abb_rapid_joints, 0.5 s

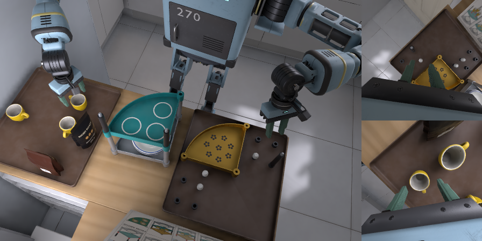R joints 110 52 -123 90 99 -67 -41, 476 -365 971, 0 0 -100, 96 -27 -1, 76. L joints 115 72 -105 125 75 -89 91, 397 379 1097, 28 22 -94, 62 -79 0, 36. Torso joints 520. Base. Camera 912 201 1931, -46 -13 -88, -37 93 5
T_ROB_R: MoveAbsJ [109.5,52.0,-123.5,89.8,99.0,-67.1,-40.7], vmax, fine, tool0;
T_ROB_R: g_MoveTo 76.3;
T_ROB_L: MoveAbsJ [114.8,71.8,-104.8,125.1,75.4,-89.0,90.9], vmax, fine, tool0;
T_ROB_L: g_MoveTo 35.7;
Set_torso [520.2];
Set_base [0.0,0.0,0.0];

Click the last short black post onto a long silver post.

T_ROB_R: MoveAbsJ [109.3,51.9,-123.5,89.6,99.1,-67.1,-40.8], vmax, fine, tool0;
T_ROB_L: MoveAbsJ [108.0,75.4,-111.7,119.9,66.8,-79.7,91.9], vmax, fine, tool0;
Set_base [-0.1,-0.1,0.0];
